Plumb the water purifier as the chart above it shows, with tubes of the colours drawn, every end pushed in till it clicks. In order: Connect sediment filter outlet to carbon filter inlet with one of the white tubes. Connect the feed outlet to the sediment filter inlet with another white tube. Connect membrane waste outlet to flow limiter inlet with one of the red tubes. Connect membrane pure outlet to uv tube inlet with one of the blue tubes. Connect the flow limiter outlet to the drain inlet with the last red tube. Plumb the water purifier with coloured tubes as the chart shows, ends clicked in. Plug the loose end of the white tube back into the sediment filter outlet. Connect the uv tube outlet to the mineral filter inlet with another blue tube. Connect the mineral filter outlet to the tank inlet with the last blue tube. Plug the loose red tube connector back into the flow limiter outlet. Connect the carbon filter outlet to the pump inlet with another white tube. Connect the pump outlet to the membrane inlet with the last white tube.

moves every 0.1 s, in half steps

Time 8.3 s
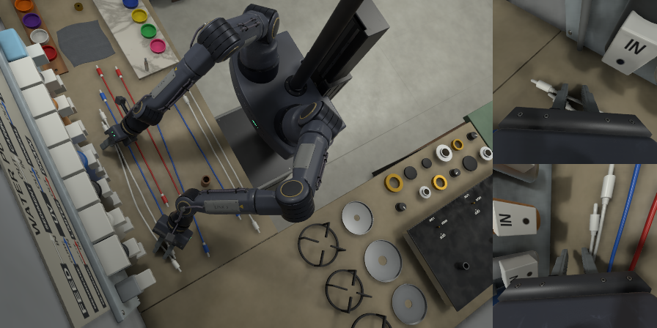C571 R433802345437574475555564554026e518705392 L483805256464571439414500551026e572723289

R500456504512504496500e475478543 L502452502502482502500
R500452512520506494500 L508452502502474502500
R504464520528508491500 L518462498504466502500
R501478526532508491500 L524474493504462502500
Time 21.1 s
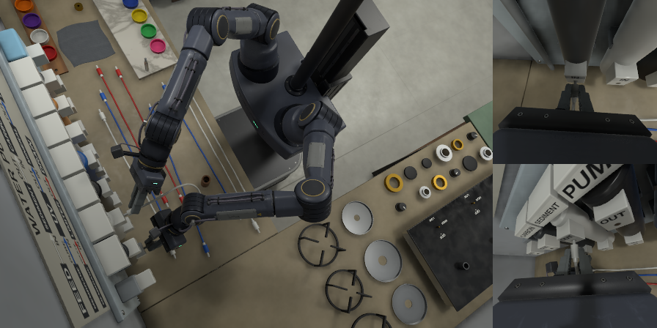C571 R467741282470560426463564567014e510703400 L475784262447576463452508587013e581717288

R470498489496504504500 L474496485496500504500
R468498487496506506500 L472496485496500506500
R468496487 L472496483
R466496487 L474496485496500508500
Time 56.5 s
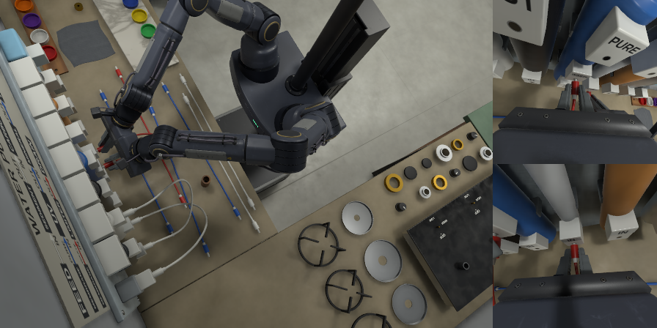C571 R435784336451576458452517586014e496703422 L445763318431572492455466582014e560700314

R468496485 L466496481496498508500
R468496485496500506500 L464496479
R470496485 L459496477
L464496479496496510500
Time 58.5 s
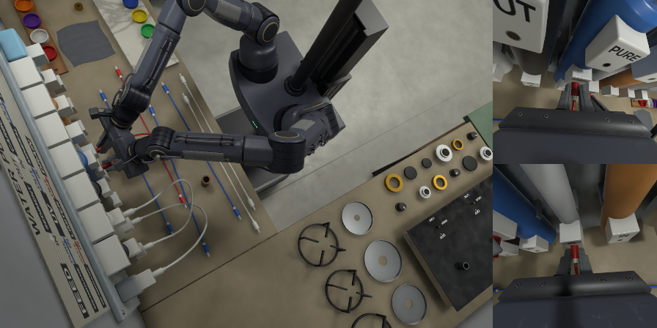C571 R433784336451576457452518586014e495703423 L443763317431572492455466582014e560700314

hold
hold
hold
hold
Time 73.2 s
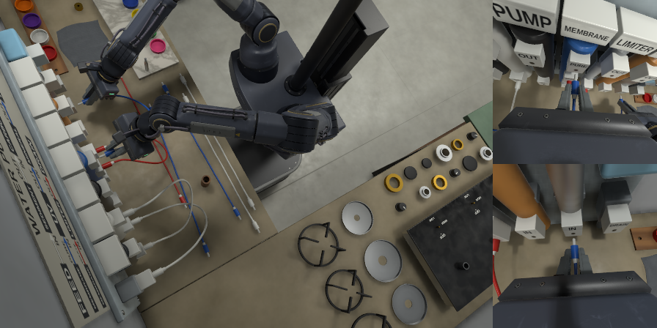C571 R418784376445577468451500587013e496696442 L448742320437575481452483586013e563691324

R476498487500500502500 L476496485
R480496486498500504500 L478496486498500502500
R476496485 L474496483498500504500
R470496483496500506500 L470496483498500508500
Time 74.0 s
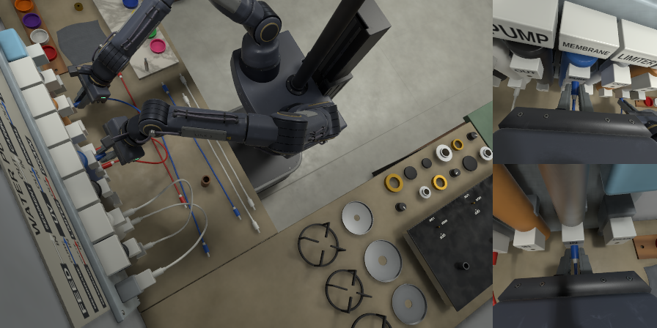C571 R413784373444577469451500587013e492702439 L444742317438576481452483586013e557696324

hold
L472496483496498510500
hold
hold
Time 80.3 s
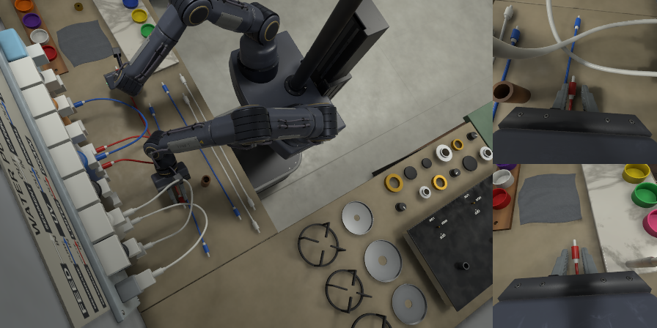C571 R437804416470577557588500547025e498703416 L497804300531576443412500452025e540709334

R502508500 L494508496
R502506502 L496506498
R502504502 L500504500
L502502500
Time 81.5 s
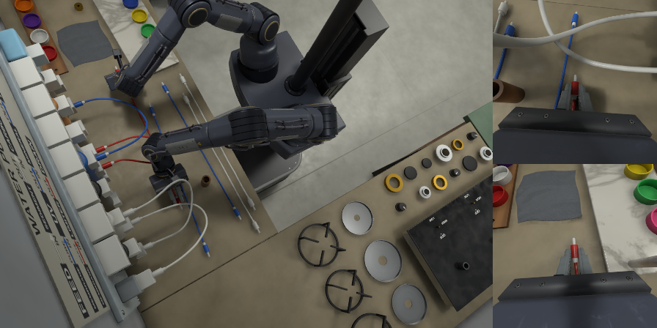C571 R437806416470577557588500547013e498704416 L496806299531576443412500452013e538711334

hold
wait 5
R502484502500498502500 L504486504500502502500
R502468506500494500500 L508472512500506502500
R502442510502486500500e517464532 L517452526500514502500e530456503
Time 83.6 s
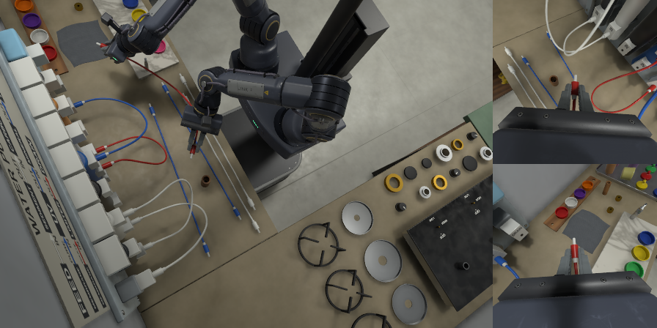C571 R431768417439574529534492594012e517681443 L504760333480579442403492523013e579677340

R479490472504464498500 L451424537500536504500
R479498472504462498500 L437430529502538504500
R479502474504462500500 L429436526502538506500
R481506476504462500500 L418444520502536506500e482510488
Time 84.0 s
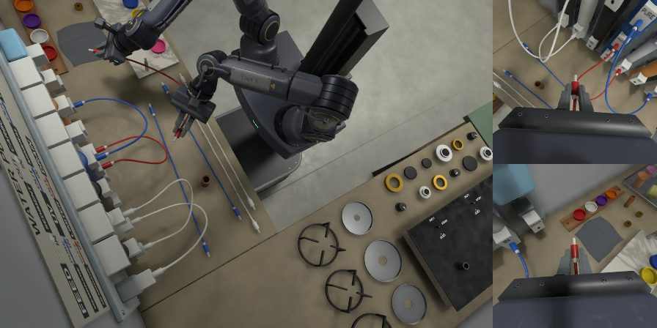C571 R427767411434574514508488599012e516681445 L491746340463579450412489547013e582676340

R481510476504462498500 L414454518500536506500
R479518476504462498500 L404462514500536506500
R479524474504462500500 L402472512502536506500
R479534474504462500500 L400486510502536504500
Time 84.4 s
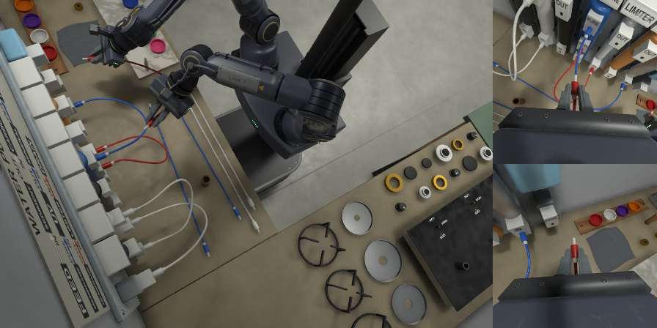C571 R422771407433574498481485597012e513683447 L472738343450577462427486567013e574679338

R481540472504464498500 L400498508502536504500
R481548472504464498500 L402510508500534506500
R483548472504468500500 L416518506500530506500
R490542478502476500500 L438520503500524504500
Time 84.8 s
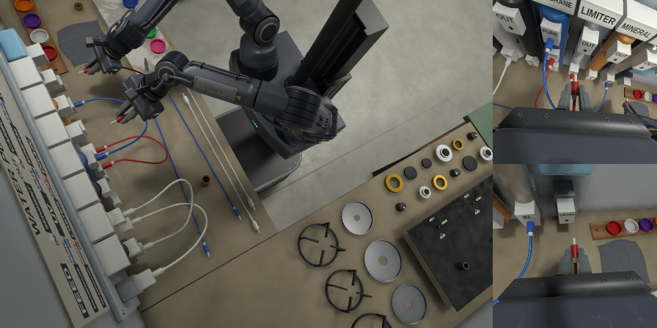C571 R418780401436575484458483589012e505688447 L452739345440576475445484582013e562686336

R496526484500486500500 L462514503502516504500
R500512492500492500500 L482506500
hold
L502498500500500500500
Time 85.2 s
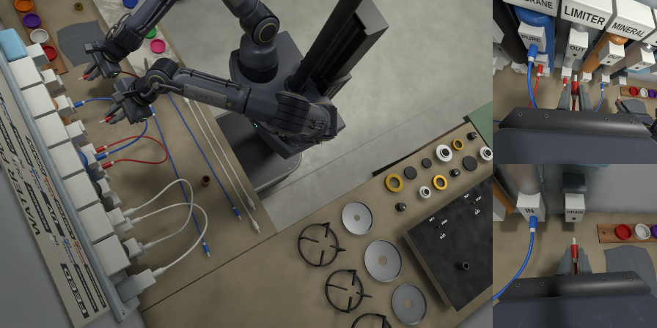C571 R417784399437575480451483586012e503690446 L446741345437575480452482586013e558689335

hold
L504500500
hold
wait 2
R496498498 L496498494
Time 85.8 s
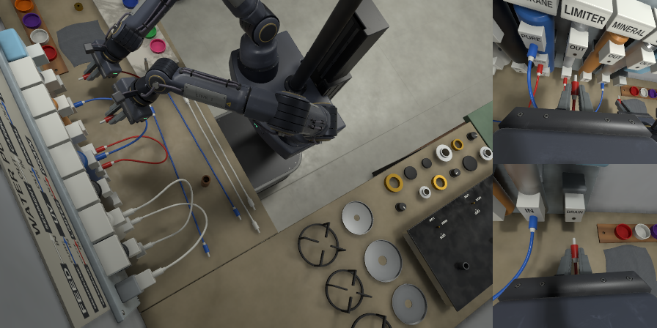C571 R417784399437575480452483586012e503690446 L446742345437575480452483586013e558689335

R486498492 L488498488500502500500
R472498487502500498500 L478500480
R464498483 L469502475
R462498481 L465500473
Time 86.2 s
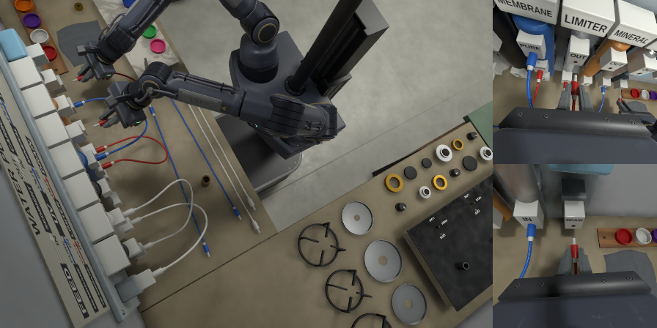C571 R411784397438576481451482586012e499694447 L442742341438576481452483586013e555692334

R464498481 L465500475
R470496483 L472498479500502502500
R476496485 L476498483
R478496484498500502500 L478496484498500504500
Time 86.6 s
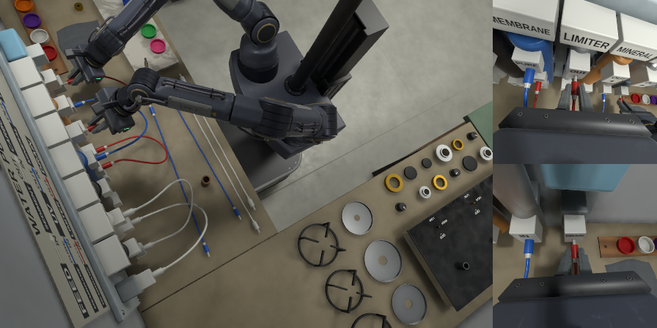C571 R405784393438576481451482586013e494699445 L436742337437575481453482586013e550697334

R474496485498500504500 L474500485
R470496483496500506500 L472500483496498506500
R468494481496498508500 L470500481
R464494479494498510500 L466498479496500508500
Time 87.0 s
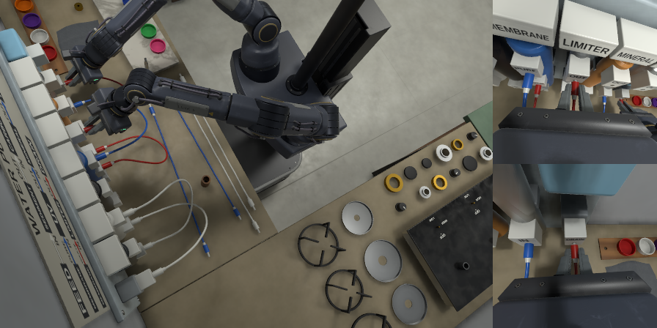C571 R403784392439577481452482586013e492701445 L434742336437575480452483586013e547700335

R464494479 L466498479
L472498483
hold
hold
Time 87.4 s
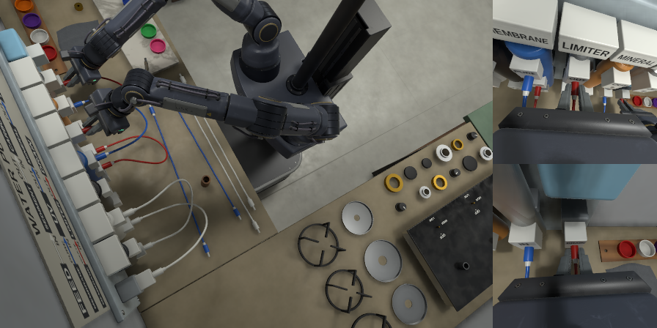C571 R402784391438576481452482586013e491702444 L433742336438576480452484586013e545701336

R480496488496498506500 L480500486498500508500
R490498494498498504500 L490500492500500506500e508496490
R498498498500500502500 L498500498500500504500e512492488
R506498502500500500500 L506500502500500502500
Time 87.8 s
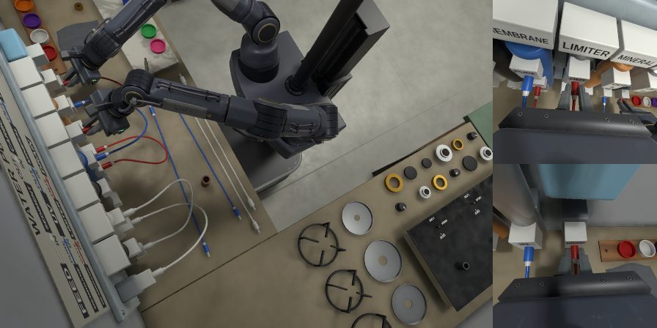C571 R402784391438576481452482586013e492701444 L433742336438576481453483586013e547700334

R506498502 L508500502
hold
hold
R506498502500500500513 L506500502500500500512
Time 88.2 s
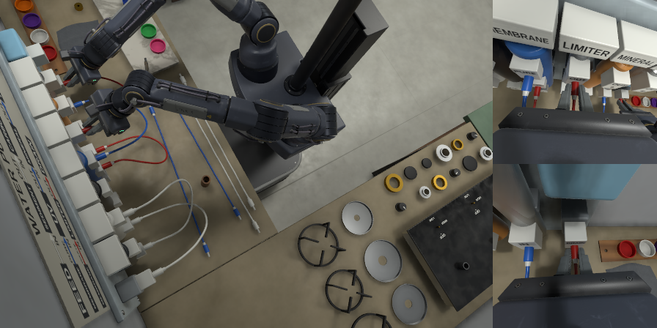C571 R402784391438576481452483586013e493700444 L433742336437575481453482586013e548699333

hold
hold
hold
L504498500
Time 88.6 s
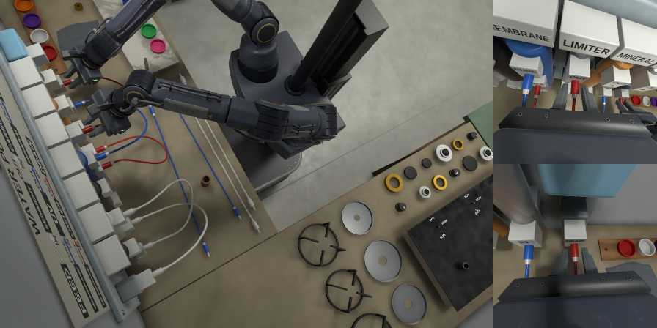C571 R403784392438576481452483586026e493699445 L434742336437575481453482586025e548699333

hold
hold
R502498500
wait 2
R510484502 L512486500500498500500
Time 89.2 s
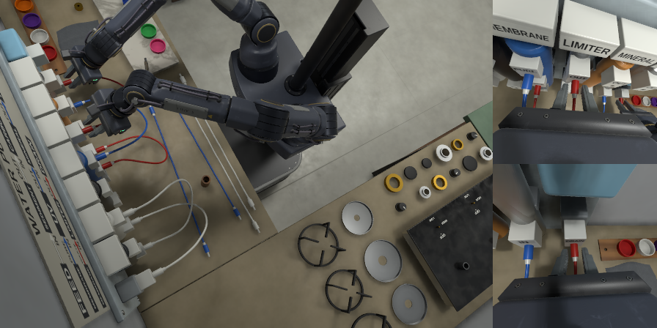C571 R403784392438576481452483586026e493699445 L434742336437575481453482586025e548699333

R520470506500504500500 L524472499500496500500
R538448511498510500500e532466511 L548454497500490498500
R554436517498518502500e548452511 L570446492498482498500
R567430525498528502500e562444505 L590450484498474498500
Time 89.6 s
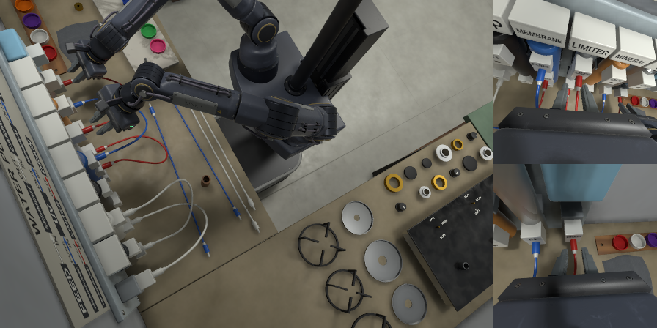C571 R409776394437576484458483589026e500693447 L442735336439576476447483583025e555693334

R577434528498534502500 L606460478498468496500
R579448526496538502500 L611478472500466494500
R581460522496538502500 L613490469500464494500
R580470516496538500500 L615502463500464494500
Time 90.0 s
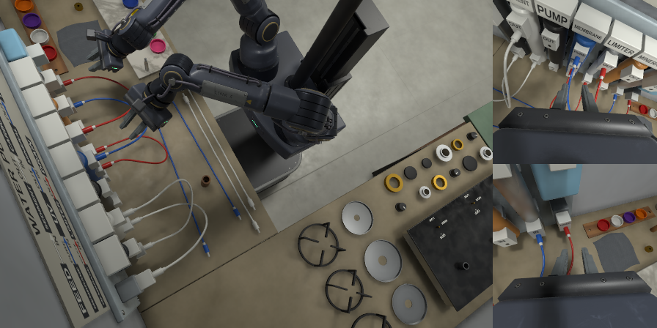C571 R425764400433574499482485597026e514682447 L464729330449577463429486568025e570682334

R578480512496538500500 L611512464498464496500
R578490508496540502500 L613522459498464494500
R576498506496538502500 L609530460498464494500
R576504502496538502500 L607536454500464494500
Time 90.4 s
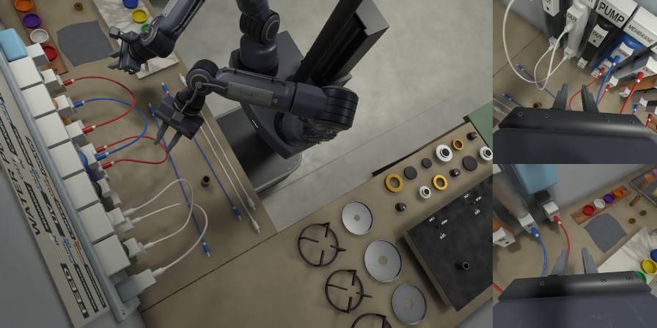C571 R440762402434574514508489599026e521678446 L486733322462578450413489549025e584677334

R572510500496538500500 L603542454498464496500
R568516496496538500500 L597546452498466496500
R566524495496538500500 L595552448498466494500
R562528491496538502500 L589556444500466494500
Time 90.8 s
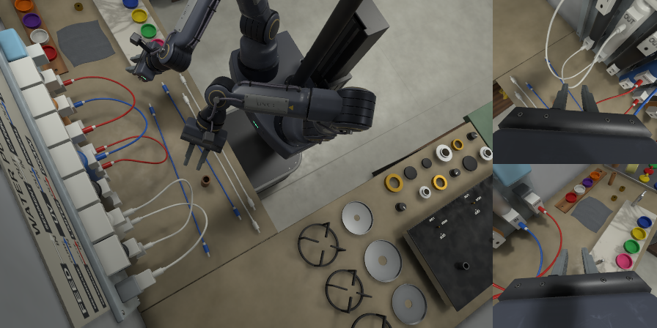C571 R454765401439574529535492593026e523678440 L506743312478578442404492526025e593675333

R556532487496538502500 L581558442500468496500
R552536483496540502500 L577564438500468496500
R546538479496540502500 L571568436498468496500
R535540475496540500500 L561572435498468496500
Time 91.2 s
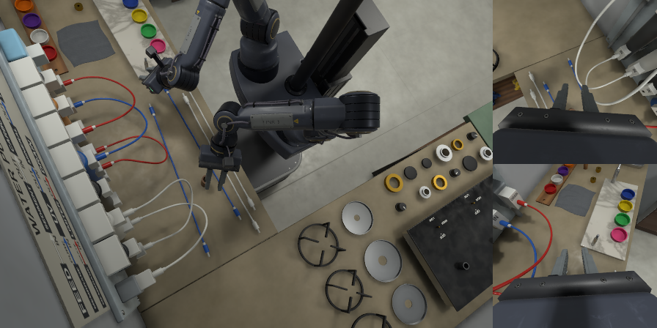C571 R465772397448574543559495581026e521681429 L521756299493578438400494504025e596676332

R529542471496538500500 L553572435500470496500
R521542468496538502500 L545574435500470496500
R513540464496536502500e475542441 L541576433498470494500e447524471
R505540462494536502500 L532580431498470496500e437532465
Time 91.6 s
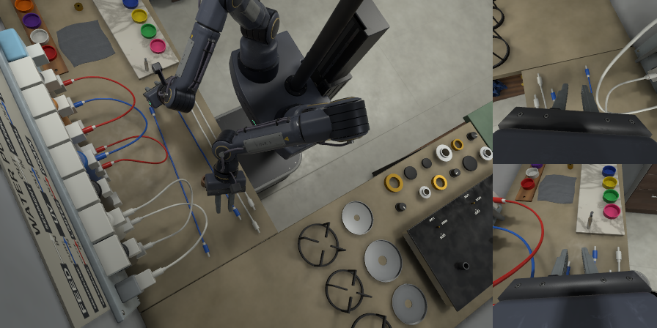C571 R469780392459575552576497564026e517688415 L530770288507578438401497485025e588679328

R501540462494536502500 L526580431498470496500
R499534466496532502500 L513570436498474498500
R499528470498524500500 L497558440500478498500
R502518482498516500500 L471538445500486498500
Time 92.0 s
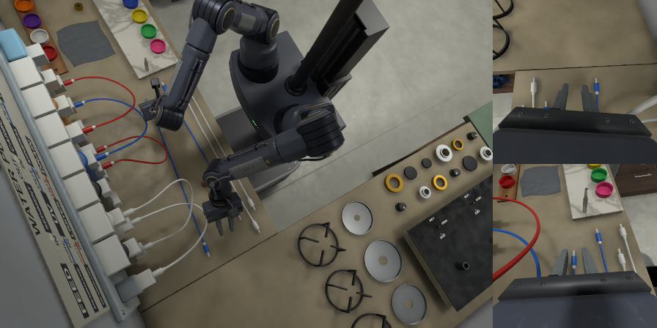C571 R469788383473576559590499543026e513697405 L534787272523577441407500463025e574687321

R504506494498508500500 L449518453
L441506461498498500500
R500500500 L445500469
R494500498 L462498481
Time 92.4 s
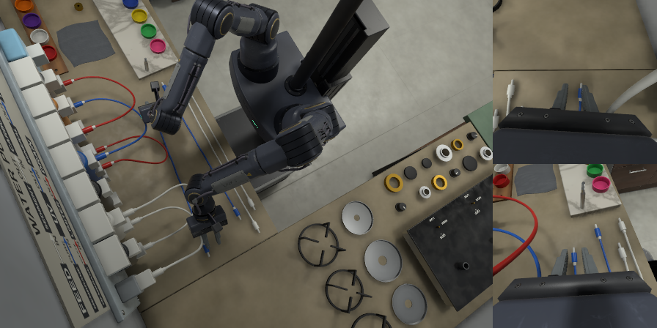C571 R469789382475577559592500539026e512698404 L523790263526577441408500460025e565694317

R492500498 L478498490
hold
R500500502
L500498502
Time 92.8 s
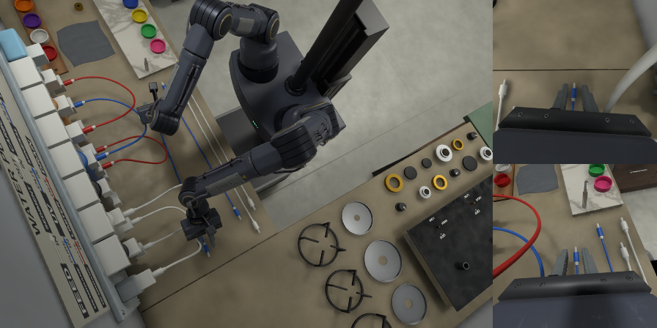C571 R468790381475577559592500540026e512698403 L520790261525577441408500461025e563696317

hold
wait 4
R500500504
L500496504
hold
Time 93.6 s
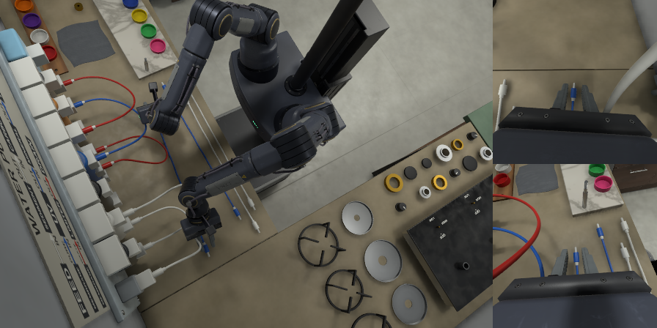C571 R468790382475577559592500540026e512699404 L520790261525577441408500461025e563696317

hold
hold
R502508502 L502508502
R502518502 L502520502
R502536502 L502536502
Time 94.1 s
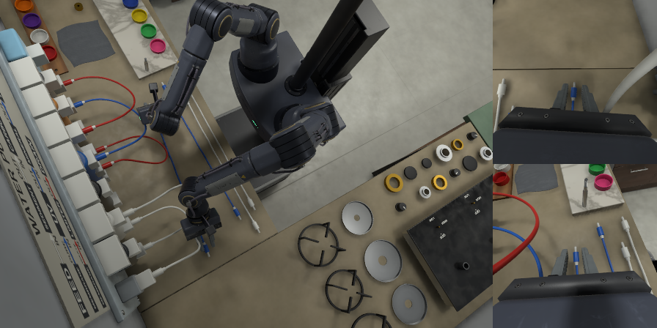C571 R468791382475577559592500540026e512699403 L520791261525577441408500461025e562697317

R502546502500502500500 L502546502
R502550502 L502552502
R502548502 L502548502e480530486
R502536502 L502536502
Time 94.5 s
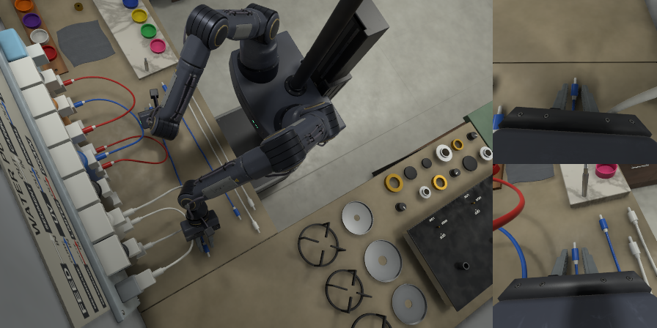C571 R468802382475576560592500539026e510704399 L520802261526577441408500461025e558701315

R502526502 L502526502
R500516502 L502516502
R500510502 L500508502
hold
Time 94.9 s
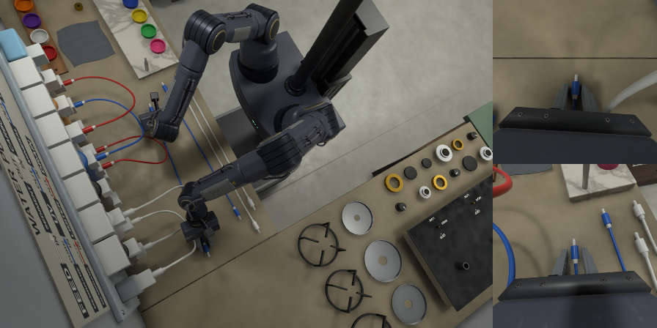C571 R468806382475576559592500539026e509707398 L520806261525577441408500461025e556704314

hold
R502498502500500500474 L500498502500500500475
hold
hold
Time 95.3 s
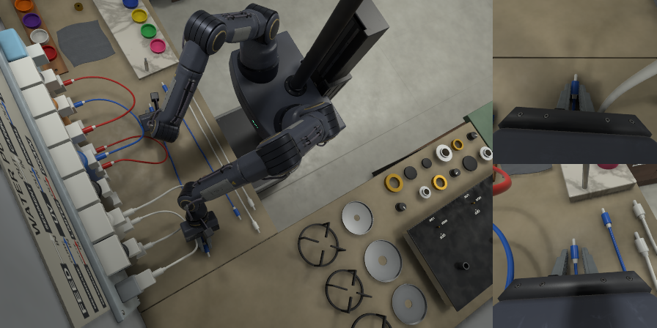C571 R469806382475576559592500539026e509707397 L520806261525577441408500461014e556704314

R500498502 L502498502
hold
hold
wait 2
R502488502 L502482502
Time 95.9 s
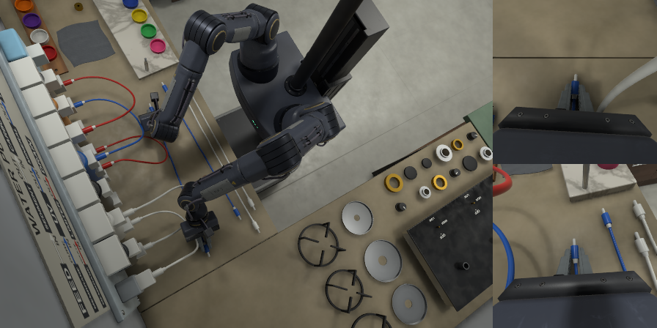C571 R468806381475576559592500539013e509707398 L520806261525577441408500461013e556704314

R504472502 L502462502
R506450502 L504430504
R508436504500496500500e511466526 L508408506500502500500
R510428506498490502500e515456534 L518398514500510502500
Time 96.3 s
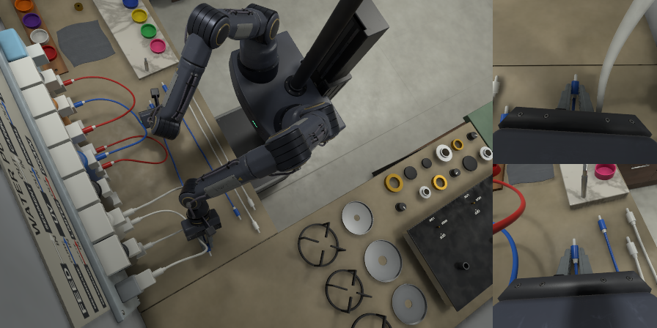C571 R469797381475577559592500540013e511702401 L520794262525577441408500461013e562697316

R512426510498484502500 L531394523500516502500
R516430512498476500500 L537400535500524502500
R516430514498470500500 L537402545500530500500
R516430516496466502500 L531408557500534500500
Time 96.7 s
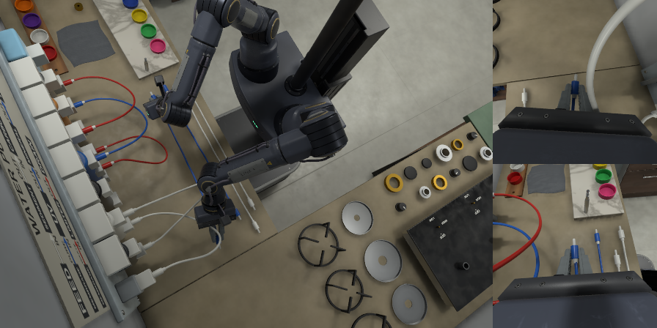C571 R472783383465577553584501554013e517690411 L527773267516577438403499474013e580683322

R516432516496464502500 L522414570502542502500
R518428522496460502500 L508410594506564510500
R519430524494460502500 L502416602506574514500
R504514508500514500500 L520496504500496500500 B500500500
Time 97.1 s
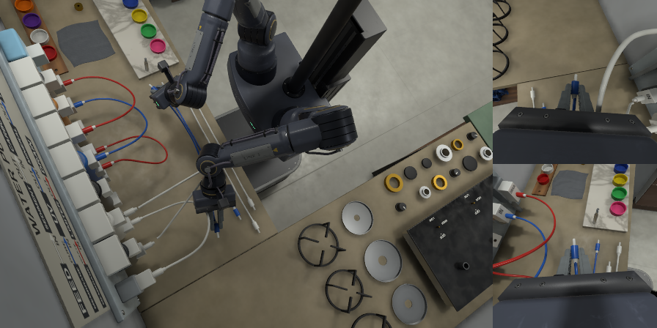C571 R473770385451578539566504575013e524679427 L523761272517572433404498474013e584680327

B500500500
L510522490514504508500
hold
hold
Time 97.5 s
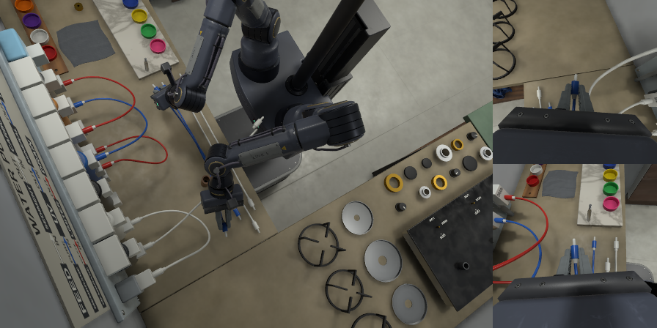C571 R475774385457578546576503565013e521684418 L529762275516576437403500476013e584680326

hold
R504498504
hold
hold
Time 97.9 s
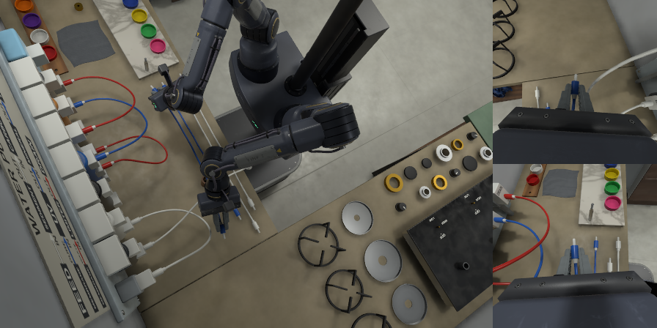C571 R473775385458578546576503565013e521684418 L528764273518576437403501474013e584680325

hold
hold
hold
hold
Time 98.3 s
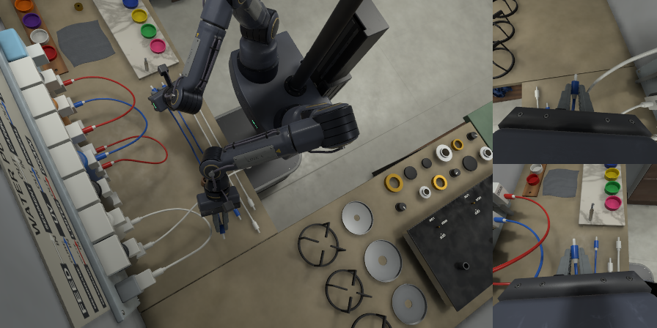C571 R473775385458578546576503565013e521684418 L528764273518575437404501474013e584680325

hold
hold
hold
hold
hold
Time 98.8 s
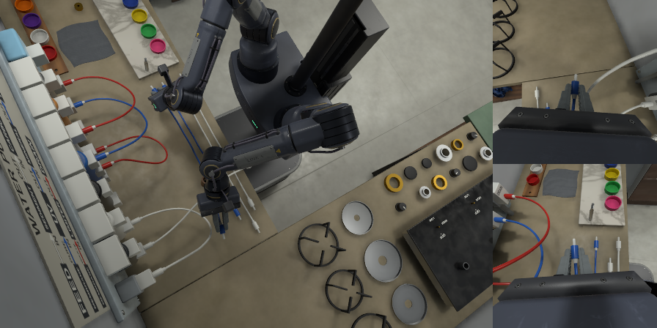C571 R473775385458578546576503565013e521684418 L528764273518575437404501474013e584680325

R500500500500504500500 L500500498500498500500
R498502498500508500500 L498504494500492500500
R494506494502514500500 L498508488500486502500
R492510490504520500500 L496510484500482502500
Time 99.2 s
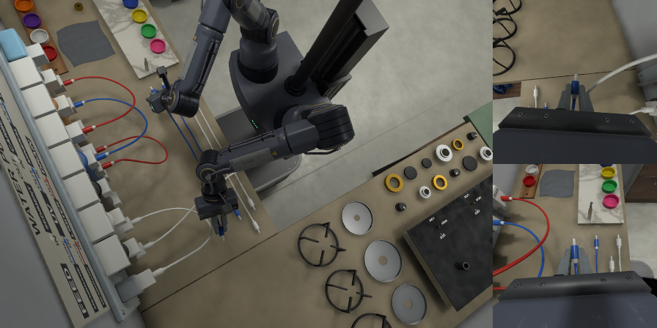C571 R472776384461577550581502559013e520686415 L527765271522576438405501467013e581682325

R492510488504524500500 L496514482500478502500
R492512490502522500500 L498518480500480502500
R494516490502518500500 L500524482500484502500
R498520492502510500500 L504530484500490502500
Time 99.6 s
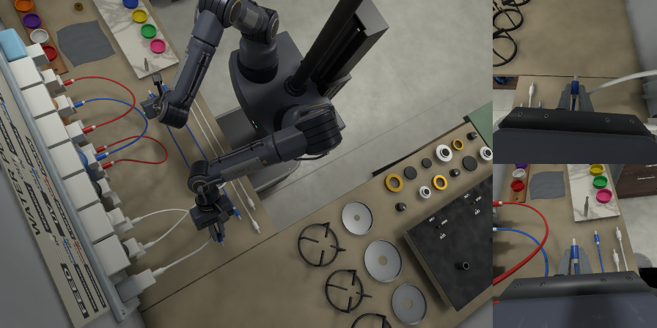C571 R471779381469576557588501547013e517691408 L526770267529576442410500456013e575685322

R502522492500506500500 L506538486
R504524492 L510544486500498500500
R504526492 L510544486
R502524494 L508542488
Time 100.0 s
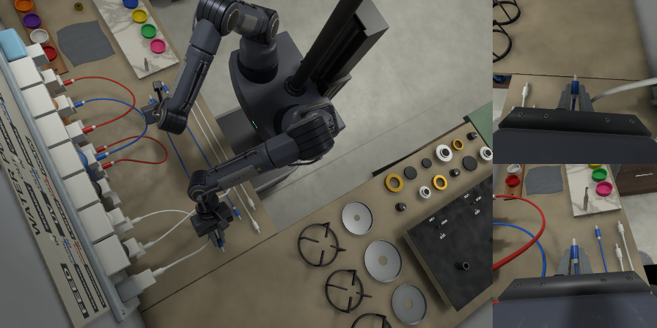C571 R471785379470576557589501546013e516694404 L528779263530576442411500454013e571688320

R502518496 L506532492
R502512498 L504520496
L504508500
hold
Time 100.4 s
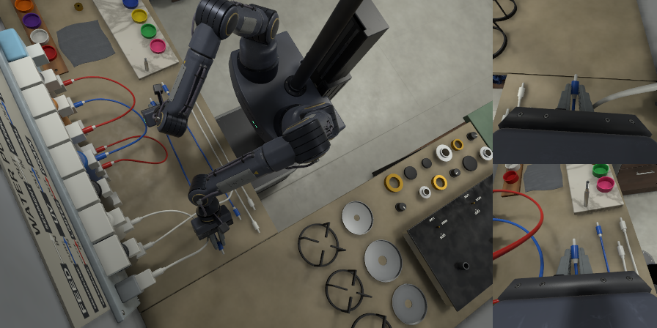C571 R471787378470577557589501546013e515696403 L529783262530576442411500454013e569690319

hold
hold
hold
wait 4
R502500500 L504506500
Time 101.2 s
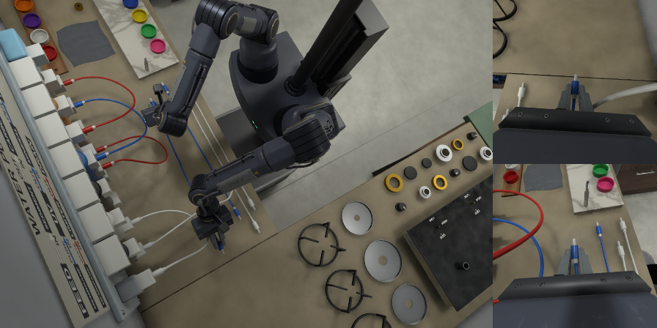C571 R471787378470577557589501546013e515696403 L529783262530576442411500454013e569690319

R504502498 L508514498
R506504492500498500500 L516530496500498500500
R508506488 L522542494
R510506484500498500500 L524552493502498500500
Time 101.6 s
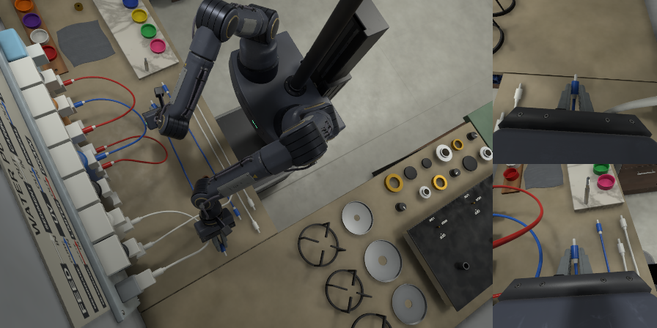C571 R472788376470576557588500547013e515697401 L532790261530576443412500453013e568692317

R510506482500498498500 L524554493
R508506484 L520550496
R506506488500498500500 L514550498
R506502494 L508542500e482524484
